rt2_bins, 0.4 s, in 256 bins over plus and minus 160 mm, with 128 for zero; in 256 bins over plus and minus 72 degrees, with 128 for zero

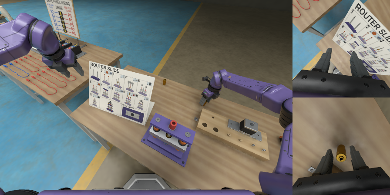R 594 -399 37, 0 0 -100, 44 -90 0, 46. L 546 330 315, 34 6 -94, 18 -98 0, 51. Base. Head 0 50. Camera 128 0 637, 64 0 -77, 0 -100 0

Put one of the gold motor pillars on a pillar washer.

0 128 128 128 128 128 128 239 128 128 128 128 128 128 118 128 128 128 128 128
